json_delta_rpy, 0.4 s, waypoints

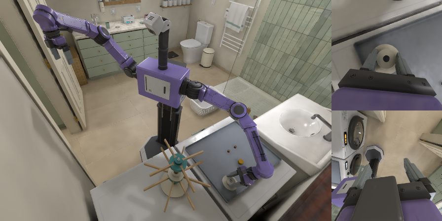R 431 -412 580, 0 0 -100, 0 -100 0, 94. L 367 645 59, 27 -55 -79, -90 -44 0, 50. Base. Camera 910 449 1022, -64 -31 -70, -46 89 4

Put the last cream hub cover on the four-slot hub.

{"right": {"position": {"x": -0.3, "y": -0.3, "z": 0.1}, "rotation": {"roll": 0.1, "pitch": 0.0, "yaw": 0.0}}, "left": {"position": {"x": 72.5, "y": -60.4, "z": 117.1}, "rotation": {"roll": -1.2, "pitch": -0.3, "yaw": -21.4}, "grip": 0.44}}
